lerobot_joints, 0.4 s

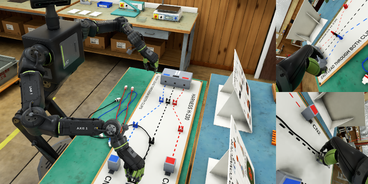R joints 55 52 -56 76 35 -61 20, 609 -451 53, 0 -37 -93, 100 -3 1, 4, tips 16 35 124, 16 64 126, 7 45 62, -10 43 56, -22 42 51. L joints 70 66 -72 124 48 -76 46, 472 273 136, 5 20 -98, -99 17 -2, 19, tips 15 -23 124, 15 -70 126, 6 -44 74, -10 -40 66, -21 -39 60. Torso joints 417. Base. Camera 813 -1032 884, -26 79 -56, 95 32 2
{"right_j1.pos": 55.1, "right_j2.pos": 52.1, "right_j3.pos": -55.5, "right_j4.pos": 76.0, "right_j5.pos": 35.3, "right_j6.pos": -61.5, "right_j7.pos": 20.5, "right_grip.pos": 4, "right_thumb_x.pos": 16.2, "right_thumb_y.pos": 35.3, "right_thumb_z.pos": 123.9, "right_index_x.pos": 15.5, "right_index_y.pos": 63.7, "right_index_z.pos": 125.9, "right_middle_x.pos": 6.8, "right_middle_y.pos": 44.9, "right_middle_z.pos": 62.4, "right_ring_x.pos": -10.5, "right_ring_y.pos": 42.7, "right_ring_z.pos": 56.2, "right_little_x.pos": -21.9, "right_little_y.pos": 41.8, "right_little_z.pos": 50.9, "left_j1.pos": 70.2, "left_j2.pos": 65.6, "left_j3.pos": -72.3, "left_j4.pos": 123.7, "left_j5.pos": 47.6, "left_j6.pos": -75.5, "left_j7.pos": 46.3, "left_grip.pos": 20, "left_thumb_x.pos": 14.7, "left_thumb_y.pos": -23.0, "left_thumb_z.pos": 124.1, "left_index_x.pos": 15.0, "left_index_y.pos": -70.2, "left_index_z.pos": 125.5, "left_middle_x.pos": 6.3, "left_middle_y.pos": -43.7, "left_middle_z.pos": 74.4, "left_ring_x.pos": -9.9, "left_ring_y.pos": -40.1, "left_ring_z.pos": 66.4, "left_little_x.pos": -21.4, "left_little_y.pos": -39.0, "left_little_z.pos": 59.8, "t1.pos": 416.7, "forward.pos": 0.0, "left.pos": 0.0, "turn_left.pos": 0.0}

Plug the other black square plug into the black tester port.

{"right_j1.pos": 55.8, "right_j2.pos": 52.2, "right_j3.pos": -55.3, "right_j4.pos": 77.0, "right_j5.pos": 35.7, "right_j6.pos": -62.8, "right_j7.pos": 20.3, "right_grip.pos": 20, "right_thumb_x.pos": 15.7, "right_thumb_y.pos": 23.0, "right_thumb_z.pos": 123.8, "right_index_x.pos": 15.7, "right_index_y.pos": 70.2, "right_index_z.pos": 125.5, "right_middle_x.pos": 5.8, "right_middle_y.pos": 44.5, "right_middle_z.pos": 70.6, "right_ring_x.pos": -10.4, "right_ring_y.pos": 41.4, "right_ring_z.pos": 60.8, "right_little_x.pos": -21.0, "right_little_y.pos": 39.1, "right_little_z.pos": 56.8, "left_j1.pos": 69.3, "left_j2.pos": 50.1, "left_j3.pos": -79.2, "left_j4.pos": 138.9, "left_j5.pos": 33.6, "left_j6.pos": -97.1, "left_j7.pos": 55.2, "left_grip.pos": 19, "left_thumb_x.pos": 14.8, "left_thumb_y.pos": -23.0, "left_thumb_z.pos": 124.1, "left_index_x.pos": 14.9, "left_index_y.pos": -70.2, "left_index_z.pos": 125.2, "left_middle_x.pos": 6.2, "left_middle_y.pos": -43.8, "left_middle_z.pos": 74.8, "left_ring_x.pos": -10.0, "left_ring_y.pos": -40.1, "left_ring_z.pos": 66.4, "left_little_x.pos": -21.2, "left_little_y.pos": -39.0, "left_little_z.pos": 59.8, "t1.pos": 417.0, "forward.pos": 0.0, "left.pos": 0.2, "turn_left.pos": 0.0}
